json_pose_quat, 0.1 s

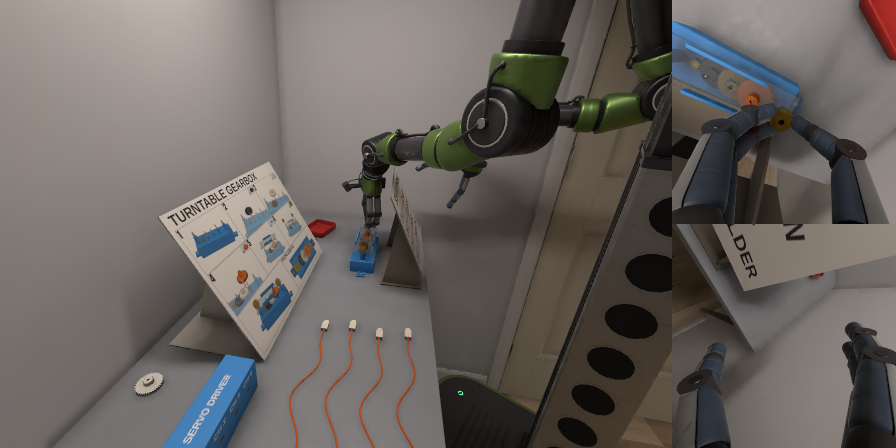R 356 -147 182, 68 19 -71, 68 18 71, 126, tips 0 -75 146, 12 74 147, -12 74 147. L 469 39 87, -1 -1 -100, 79 -61 0, 14, tips 0 15 144, 12 -16 146, -12 -16 146. Base. Camera -22 749 443, 61 -69 -39, -75 -66 1
{"right": {"position": [0.356, -0.147, 0.182], "rotation": [0.231, 0.563, 0.733, 0.304], "gripper": 0.126, "thumb": [0.000, -0.075, 0.146], "index": [0.012, 0.074, 0.147], "middle": [-0.012, 0.074, 0.147]}, "left": {"position": [0.469, 0.039, 0.087], "rotation": [0.002, 0.899, 0.439, -0.005], "gripper": 0.014, "thumb": [0.000, 0.015, 0.144], "index": [0.012, -0.016, 0.146], "middle": [-0.012, -0.016, 0.146]}, "base": [0.000, 0.000, 0.000]}

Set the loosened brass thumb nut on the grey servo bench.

{"right": {"position": [0.357, -0.147, 0.182]}, "left": {"position": [0.469, 0.040, 0.087], "rotation": [-0.001, 0.892, 0.451, 0.000], "gripper": 0.001, "thumb": [0.000, 0.005, 0.140], "index": [0.012, -0.007, 0.143], "middle": [-0.012, -0.007, 0.143]}}
